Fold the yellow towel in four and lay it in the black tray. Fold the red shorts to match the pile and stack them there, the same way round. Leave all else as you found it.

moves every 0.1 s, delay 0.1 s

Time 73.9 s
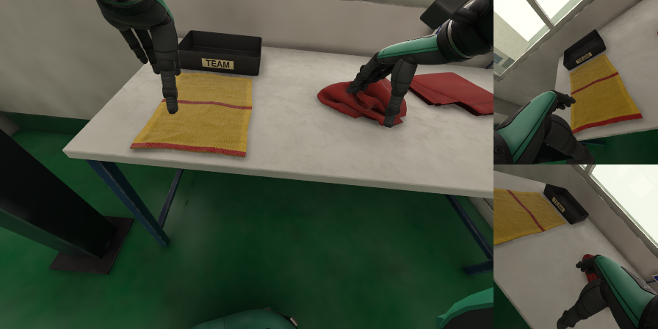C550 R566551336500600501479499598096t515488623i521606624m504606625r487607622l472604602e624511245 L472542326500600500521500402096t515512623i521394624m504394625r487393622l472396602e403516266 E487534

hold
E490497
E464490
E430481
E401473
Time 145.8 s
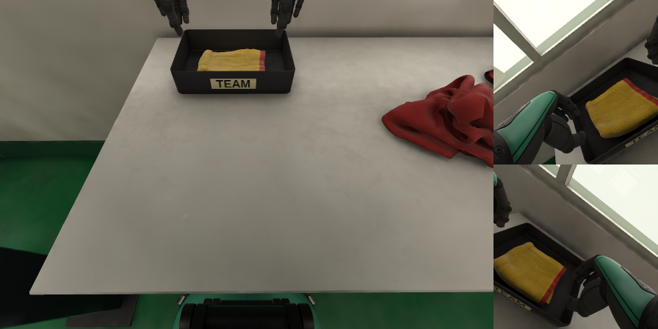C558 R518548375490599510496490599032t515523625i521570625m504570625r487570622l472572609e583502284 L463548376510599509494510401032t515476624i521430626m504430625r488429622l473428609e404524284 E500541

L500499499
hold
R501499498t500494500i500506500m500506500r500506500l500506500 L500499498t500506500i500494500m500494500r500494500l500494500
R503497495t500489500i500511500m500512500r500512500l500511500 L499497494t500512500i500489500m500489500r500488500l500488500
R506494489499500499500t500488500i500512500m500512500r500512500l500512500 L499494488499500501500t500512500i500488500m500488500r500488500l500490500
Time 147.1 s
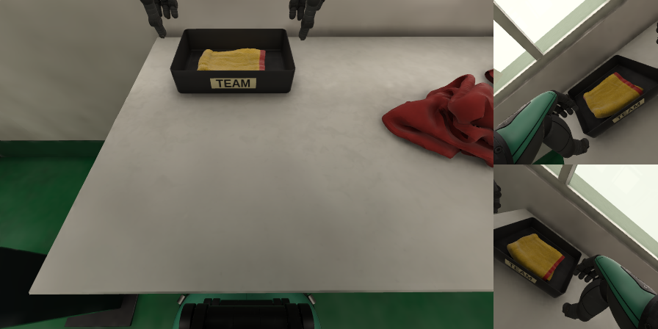C558 R527540357493600505494494600057t515511625i521583625m504583625r487583622l472586609e596498273 L461540359507600505492506400057t515489624i521417626m504417625r488417622l472415609e396522278 E500541

R514488472497499499500 L496488473497500501500
R513487474497500499500 L497488474497501501500
R512489477497500499500 L497489477
R510491482498499499500 L498491481498501501500
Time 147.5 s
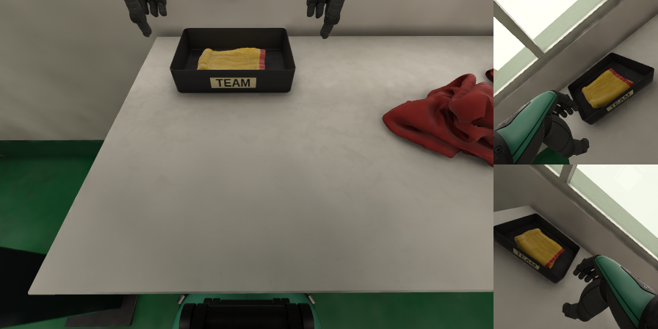C558 R532535346493600502493498600057t515511625i521583625m504583625r487583622l472586609e603497266 L459535348506600502491502400057t515489624i521417626m504417625r488417622l472415609e392519274 E500541

R507494486 L498493486
R504496491499500499500 L499496492
L499498496499500500500
hold
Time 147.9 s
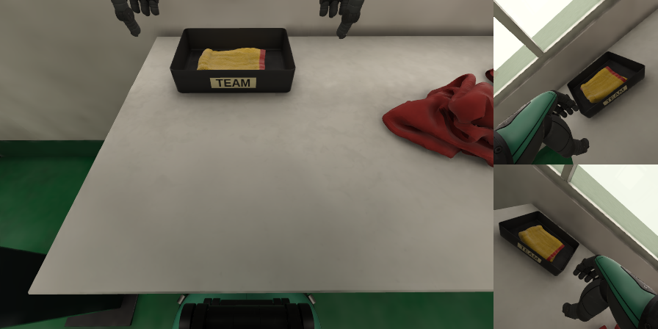C558 R536532340494600500493499600057t515511625i521583625m504583625r487583622l472586609e606497262 L458532342505600500490501400057t515489624i521417626m504417625r488417622l472415609e390518272 E500541

hold
hold
B499498500
B499494500
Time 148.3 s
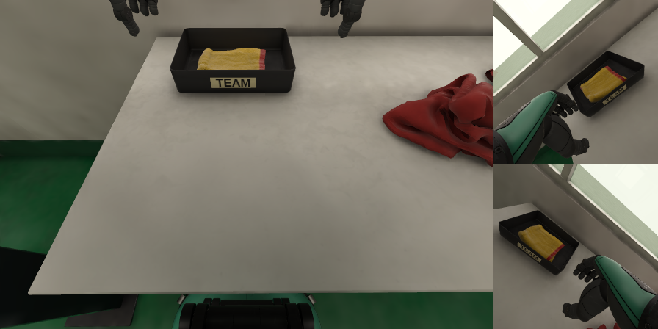C558 R536532340495600500493500600057t515511625i521583625m504583625r487583622l472586609e606497262 L458532341505600499490500400057t515489624i521417626m504417625r488417622l472415609e390518272 E500541

B498486500
R502500499 B498478500
B497471501
B496464501
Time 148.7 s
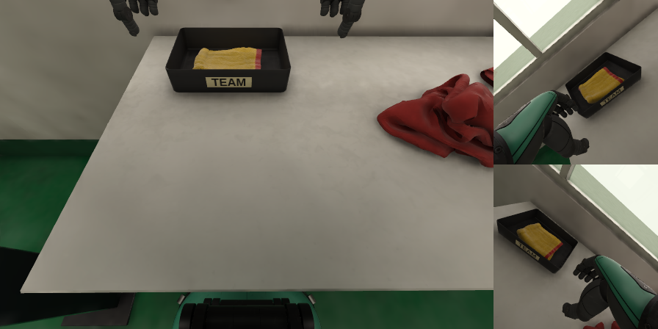C558 R536532340495600500493500600057t515511625i521583625m504583625r487583622l472586609e607497262 L458532341505600499490500400057t515489624i521417626m504417625r488417622l472415609e391518272 E500541

B495458501
B494452500
B494447500
B493442501
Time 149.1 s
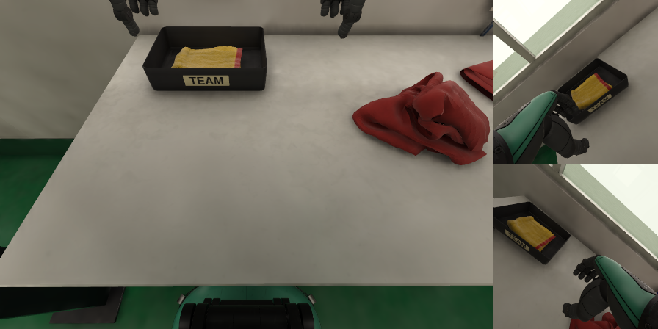C558 R536532340495600500493500600057t515511625i521583625m504583625r487583622l472586609e607497262 L458532341505600499490500400057t515489624i521417626m504417625r488417622l472415609e390518272 E500541

B493438501
B493435501
B493433501
B492432501
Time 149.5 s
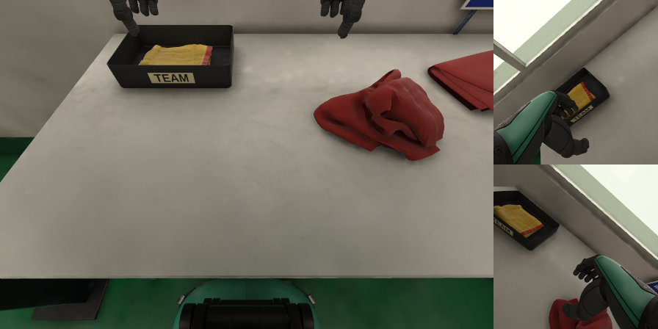C558 R536532340495600500493500600057t515511625i521583625m504583625r487583622l472586609e606497262 L458532341505600499490500400057t515489624i521417626m504417625r488417622l472415609e390518272 E500541

B492432501
B492433501
B493434501
B493436501
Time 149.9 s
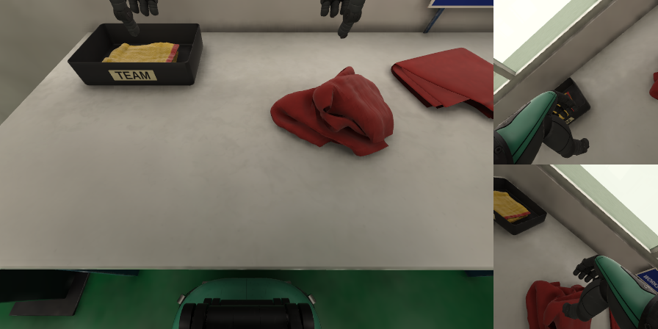C558 R536532340495600500493500600057t515511625i521583625m504583625r487583622l472586609e606497263 L458532341505600499490500400057t515489624i521417626m504417625r488417622l472415609e390518272 E500541

L500500500 B493440501
B493444501
B494448500
B495453500
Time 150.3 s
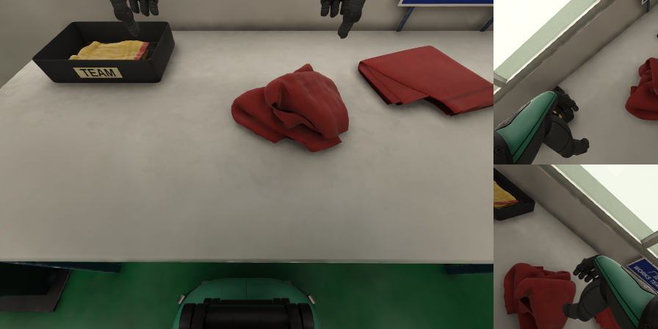C558 R536532340495600500493500600057t515511625i521583625m504583625r487583622l472586609e606497262 L458532341505600499490500400057t515489624i521417626m504417625r488417622l472415609e390518272 E500541

B496460500
B496467501
B497474501
B497481501
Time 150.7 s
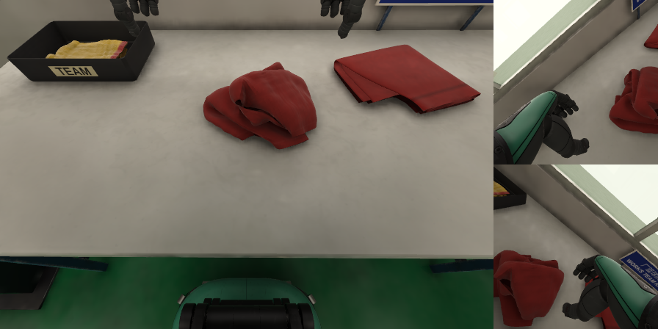C558 R536532340495600500493500600057t515511625i521583625m504583625r487583622l472586609e606497262 L458532341504600499490500400057t515489624i521417626m504417625r488417622l472415609e389518272 E500541

B499488500
hold
hold
hold
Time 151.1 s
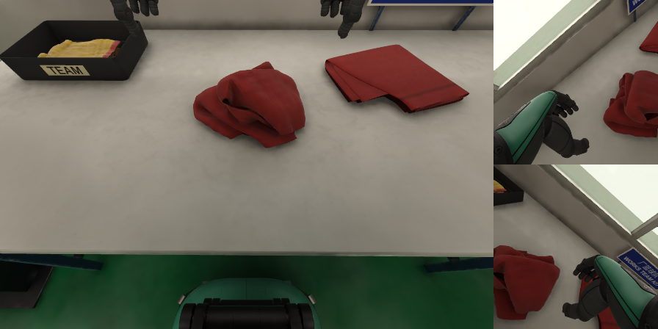C558 R536532340495600500493500600057t515511625i521583625m504583625r487583622l472586609e606497263 L458532341505600499490500400057t515489624i521417626m504417625r488417622l472415609e389518272 E500541

hold
hold
hold
hold
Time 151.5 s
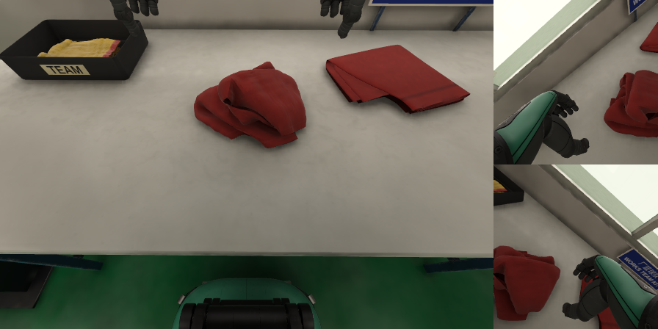C558 R536532340495600500493500600057t515511625i521583625m504583625r487583622l472586609e606497262 L458532341505600499490500400057t515489624i521417626m504417625r488417622l472415609e390518272 E500541

hold
L501500502500502500500t500498500i500501499m500501500r500501500l500502500
L503501504500505500500t500496500i500501500r500502500
L505502507500508500500t500489500i500505500m500502500l500502500
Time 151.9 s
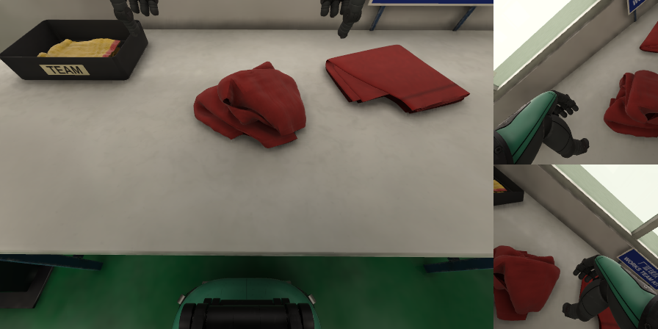C558 R536532340495600500493500600057t515511625i521583625m504583625r487583622l472586609e606497262 L458532342505600499490500401057t515489624i521417625m504417625r488417622l472415609e390518272 E500541

L507504509500510499500t500498500i500501500m500501500r500502500
L508505511500513499500t500501500i500501500m500502500
L509507512500515499500
L509508513500515499500
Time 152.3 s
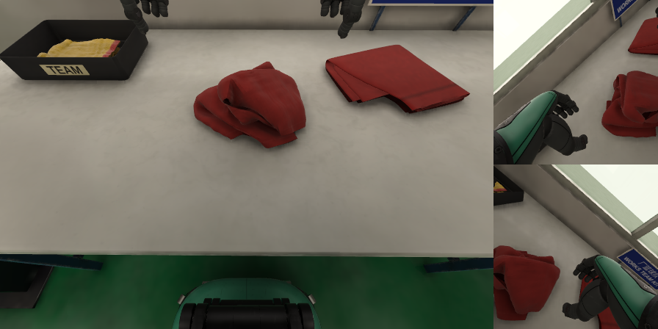C558 R536532340495600500493500600057t515511625i521583625m504583625r487583622l472586609e606497262 L461534345505600498476499403050t515484624i521420625m504419625r488419622l472417609e392520274 E500541

L510509512500515499500
L510509512500515499500
L510510512500516499500
L510510511500516499500
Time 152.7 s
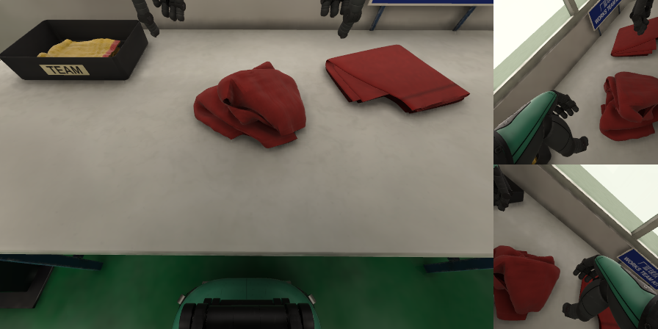C558 R536532340495600500493500600057t515511625i521583625m504583625r487583622l472586609e606497262 L465537350506600496455499410051t515486624i521420625m504420625r488419622l472417609e395523277 E500541

L510511511500515499500
L510511511500515499500
L510512511500515499500e512504510
L510512510500515499500e513504510
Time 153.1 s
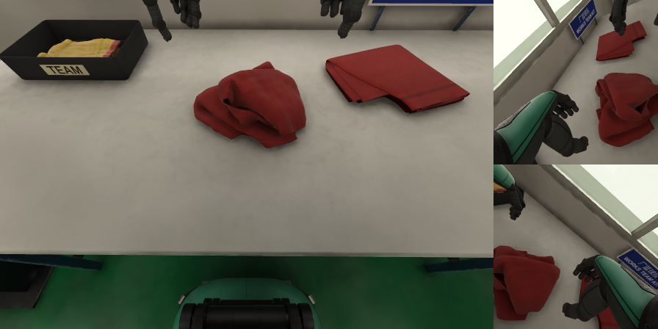C558 R536532340495600500493500600057t515511625i521583625m504583625r487583622l472586609e606497262 L469542355506600495437500423051t515486624i521420625m504420625r488419622l472417609e399526281 E500541

L510513510500515499500e514505510
L511514509500516499500
L510516509499516500500
L510516509499515500500
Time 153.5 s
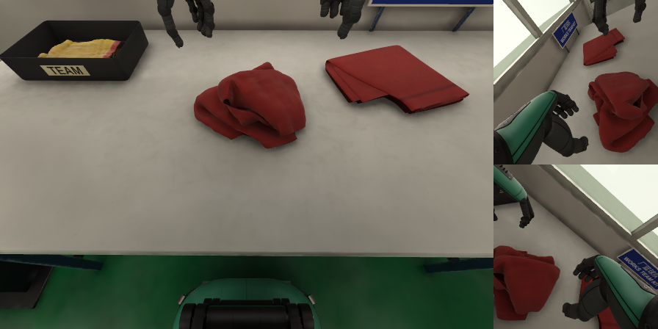C558 R536532340495600500493500600057t515511625i521583625m504583625r487583622l472586609e606497263 L473547359506600493421500438051t515486624i521420625m504420625r488419622l472417609e405528285 E500541

L510517509500515500500
L511518508500515500500
L511518508500515500500
L510518507500514500500
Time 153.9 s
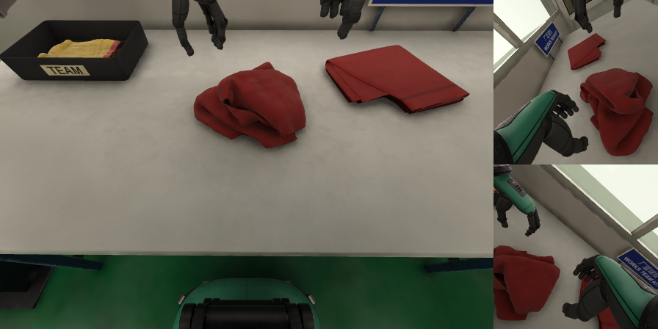C558 R536532340495600500493500600057t515511625i521583625m504583625r487583622l472586609e606497262 L478554363504600491410500457051t515486624i521420625m504420625r488419622l472417609e413530290 E500541

L508516506500512500500
L506512505500509500500
L504508503500507500500
L502504501
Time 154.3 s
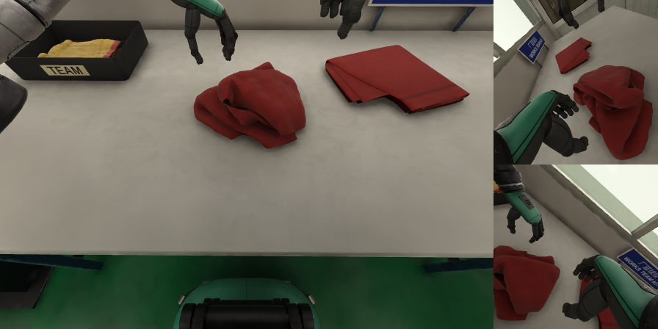C558 R536532340495600500493500600057t515511625i521583625m504583625r487583622l472586609e606497262 L481561365503599490404500473051t515486624i521420625m504420625r488419622l472417609e422532293 E500541

hold
hold
L501501501t500498500i500503500m500502500r500503500l500503500
L502503502500501500500t500496500i500502500m500501500r500504500l500504500
L503507502t501485498i500508499m500504499
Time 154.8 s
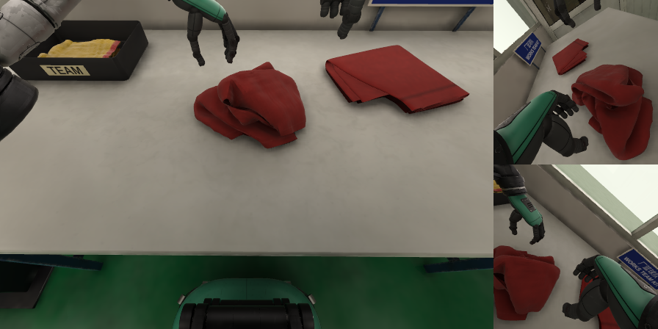C558 R536532340495600500493500600057t515511625i521583625m504583625r487583622l472586609e606497262 L482562366502599490403500476051t515486624i521420625m504420625r488420622l472418609e424532294 E500541

L503509502501502499500t500499500i500501500m500500501
L504511502501502499500t501490499i500507500m500504500
L504512502501503500500t499506501i500499501m500501501
L504513501501503500500i500499500
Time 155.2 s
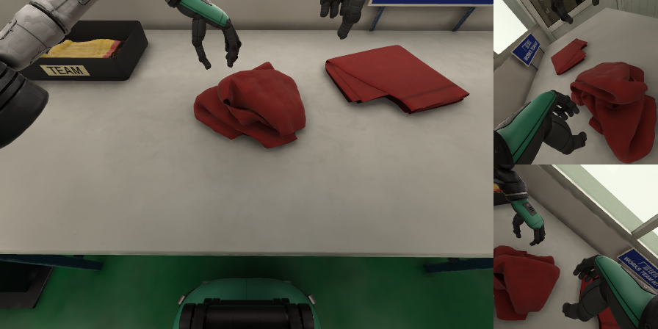C558 R536532340495600500493500600057t515511625i521583625m504583625r487583622l472586609e606497262 L483566367503599490402501479040t515479624i521425625m504422625r488423622l472421609e426534294 E500541

L503514501501503500500
L503514500501503499500
L503513500t500501500
L503513499500502500500
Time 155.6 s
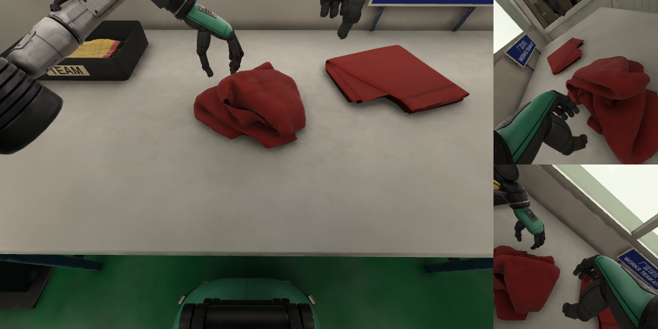C558 R536532340495600500493500600057t515511625i521583625m504583625r487583622l472586609e606497262 L484572367503600491401501483044t515482624i521424625m504424626r488423622l472421609e428536295 E500541

L502514498
L501514496500501500500e494505498
L501512494
L501507493
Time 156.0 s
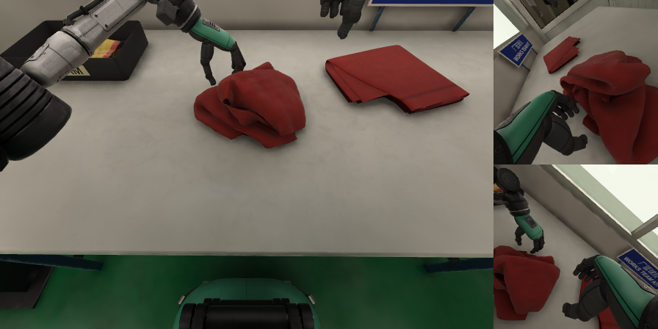C558 R536532340495600500493500600057t515511625i521583625m504583625r487583622l472586609e606497262 L485578367503600491401501485044t515483624i521424625m504424626r488423622l472421609e428539294 E500541

L502504491
L501501492
L501501493
L500500496
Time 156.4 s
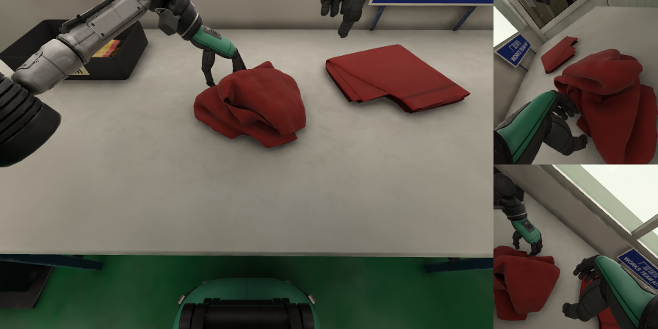C558 R536532340495600500493500600057t515511625i521583625m504583625r487583622l472586609e606497262 L486580363503600492401502485044t515483624i521424625m504424626r488423622l472421609e424541293 E500541

hold
hold
hold
L500501500
L500503500
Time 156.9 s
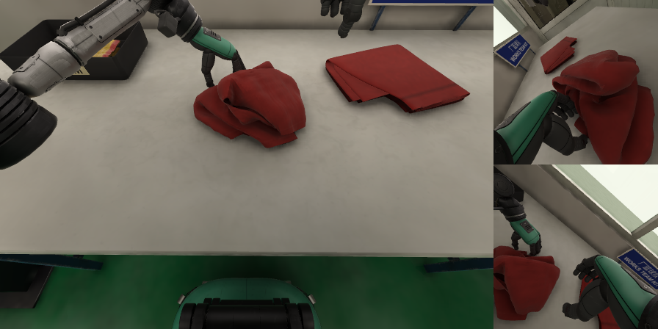C558 R536532340495600500493500600057t515511625i521583625m504583625r487583622l472586609e606497262 L486580363503600491401502485044t515483624i521424625m504424626r488423622l472421609e423541293 E500541

L500505499
L500505499
hold
hold
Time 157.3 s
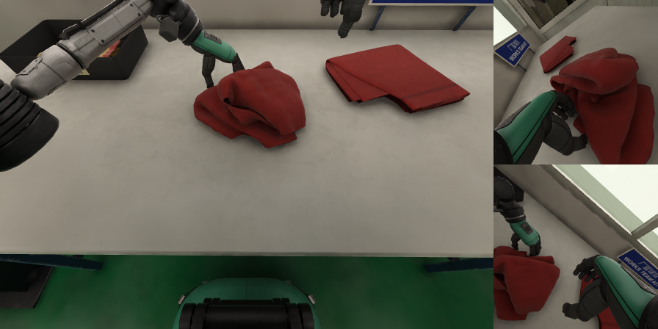C558 R536532340495600500493500600057t515511625i521583625m504583625r487583622l472586609e606497262 L486582362503600491401502485044t515483624i521424625m504424626r488423622l472421609e423542292 E500541

hold
L500501500
L500502500
L500502500
hold
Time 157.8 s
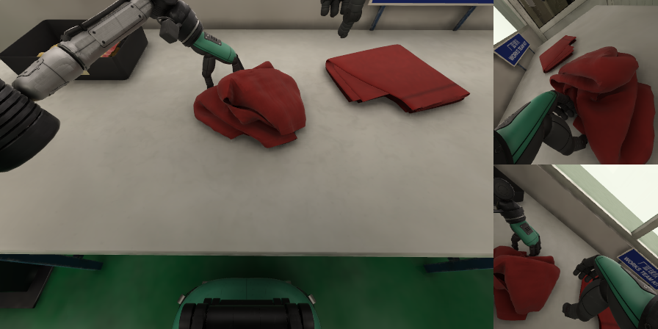C558 R536532340495600500493500600057t515511625i521583625m504583625r487583622l472586609e606497262 L486582363503600491401502485044t515483624i521424625m504424626r488423622l472421609e423542292 E500541

hold
hold
L500501499
L500503499
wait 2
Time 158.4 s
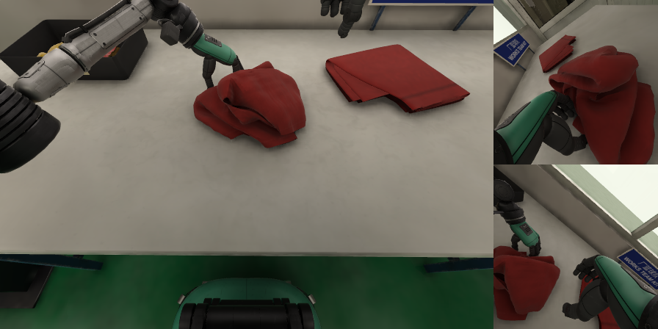C558 R536532340495600500493500600057t515511625i521583625m504583625r487583622l472586609e606497262 L486583362503600492401502485044t515483624i521424625m504424625r488423622l472421609e423542292 E500541

L500501499t500497500i500502500m500503500r500503500l500503500
L500502497t500495500i500505500m500505500r500505500l500505500
L500502496m500505500r500505500l500505500
L500502496t500496500i500505500m500505500r500505500l500505500
Lt500496500i500505500m500505500r500505500l500505500
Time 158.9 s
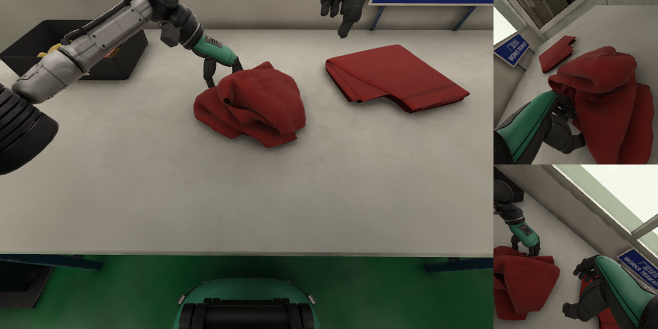C558 R536532340495600500493500600057t515511625i521583625m504583625r487583622l472586609e606497262 L486583362503600492401502485036t515479624i521428625m504428625r488428622l472426609e422543292 E500541

Lr500505500l500505500
Lt501496500i500505500m500504500r500505500l500505500
Lt501495500i500505500m500504500r500505500l500505500
Li500505500m500504500r500505500l500505500
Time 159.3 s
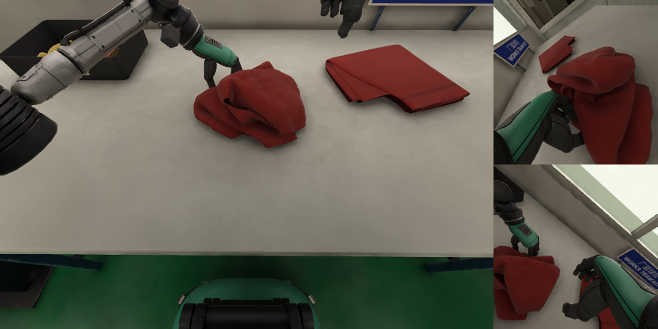C558 R536532340495600500493500600057t515511625i521583625m504583625r487583622l472586609e606497263 L486583361503600492401502485029t514476624i521433625m504433625r488434622l472432609e422543292 E500541

Lt500495500i500505500m500504501r500505500l500505500
Lt500494500i500506500m500504501r500505500l500505500
Lt500494500i500506500m500504501r500505500l500505500
Lt500494500i500506500m500505500r500505500l500505500
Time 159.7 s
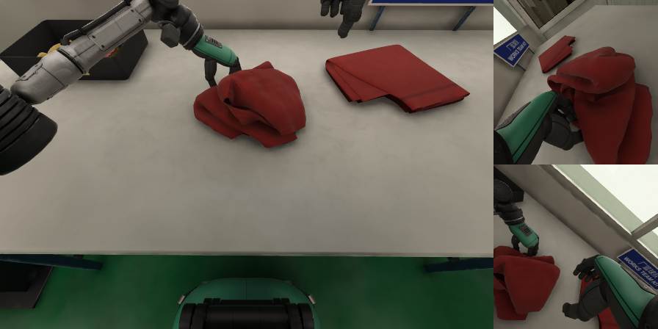C558 R536532340495600500493500600057t515511625i521583625m504583625r487583622l472586609e606497263 L486583361503600492401502485019t515472625i521438626m504437625r488440622l472438609e422543292 E500541

L499502499t501494500i500507500m500505500r500505500l500505500
Lt501493499i500507499m500505500r500505500l500505500
Lt501493499i500508499m500505500r500505500l500505500
Lt500493500i500508499m500505500r500505500l501505500
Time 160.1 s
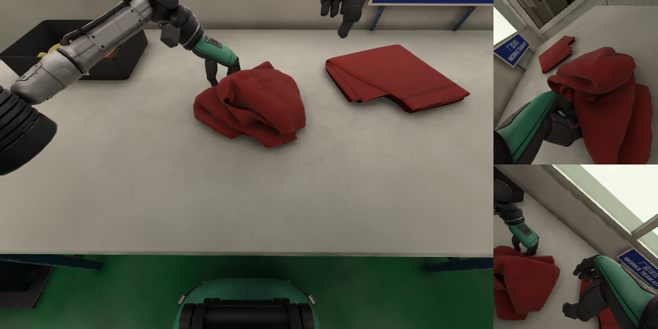C558 R536532340495600500493500600057t515511625i521583625m504583625r487583622l472586609e606497263 L486583361503600492401502485008t515467625i521444626m504443625r488446622l472444609e422543292 E500541

Li500507499m500505500r500505500l501505500
Lt500493499i500507498m500505500r500505500l500505500
Lt500496498m500506499l500503500
Lm500507499
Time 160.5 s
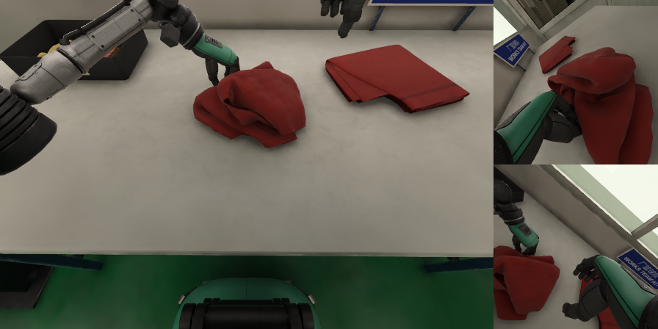C558 R536532340495600500493500600057t515511625i521583625m504583625r487583622l472586609e606497263 L486583361503600492401502485002t515465626i521449626m504446626r488452622l472450609e422543292 E500541

Lt500496499i500502499m500507499
Lt500486496i499505498m500503498
Lt502473490i498512495m501505496
L498501501t504462482i498518491m501508494
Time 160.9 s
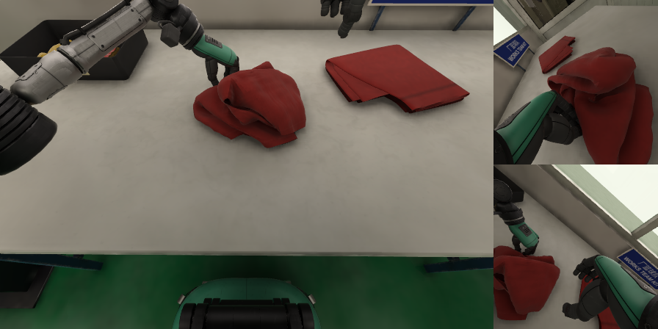C558 R536532340495600500493500600057t515511625i521583625m504583625r487583622l472586609e606497263 L486583361503600492401502485001t515465625i521450625m504449626r488453622l472451609e422543292 E500541

L498499503t505461481i498520491
L497497504m501510495
L496494505i498521490
L495492506m501510495
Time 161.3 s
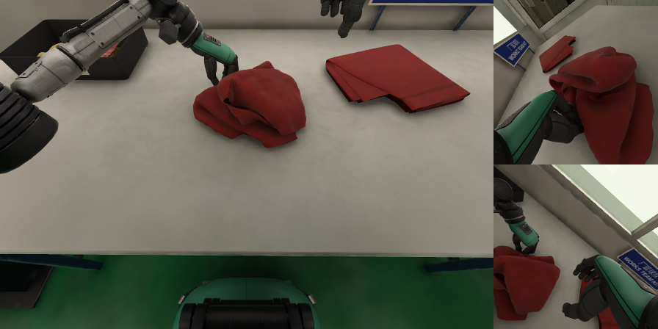C558 R536532340495600500493500600057t515511625i521583625m504583625r487583622l472586609e606497262 L485582362503600491401502485000t516463625i522449626m504449625r488453622l472451609e422542292 E500541

L495491507t504461480i497521490m500511495
L495490507
L495490507
L494490506i497522489
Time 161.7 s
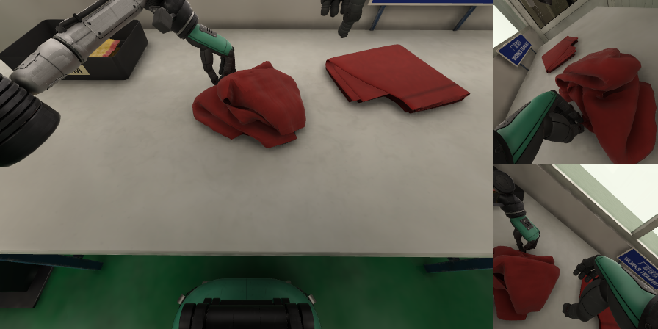C558 R536532340495600500493500600057t515511625i521583625m504583625r487583622l472586609e606497262 L483578365503600491401502485000t516462625i521449626m502450625r488453622l472451609e425540293 E500541

L494490506t504461480
L494490506
L494491506
L494492505
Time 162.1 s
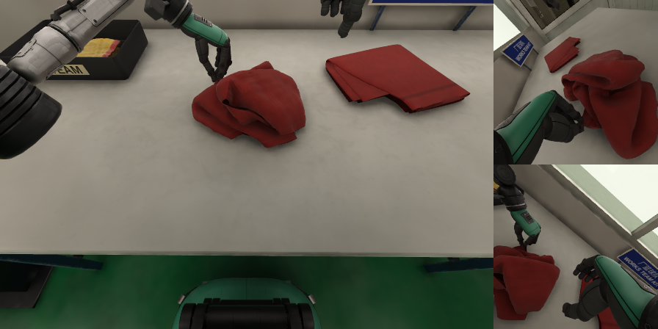C558 R536532340495600500493500600057t515511625i521583625m504583625r487583622l472586609e606497262 L481575368503600491401502485000t516462625i522448626m502451625r488453622l472451609e427537294 E500541

L495492504
L497494503
L498496502
hold
